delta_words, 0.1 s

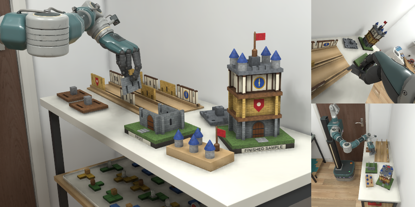R -85 309 1334, 13 99 -7, 84 -15 -52, 3, tips 15 35 124, 24 53 125, 6 54 125, -10 42 56, -22 42 51. Base. Camera 438, -1 28 96, 100 4 0

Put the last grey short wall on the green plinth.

R right 17 up 3 near 34 tipnear 1 cw 10 tipright 1 close 2t501509497i499495498m500496497r500500500l500500500 B500500500
